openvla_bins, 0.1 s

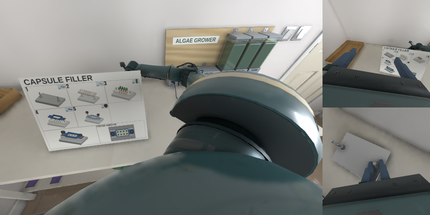R -248 -136 728, -48 31 82, 60 -57 56, 18. L -413 -28 -23, -39 -37 84, 91 -4 41, 110. Base. Head -54 46. Camera 1324, 0 -69 -72

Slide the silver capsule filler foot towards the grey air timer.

136 130 126 128 132 134 1 128 128 128 128 128 128 255 128 128 128 128 128
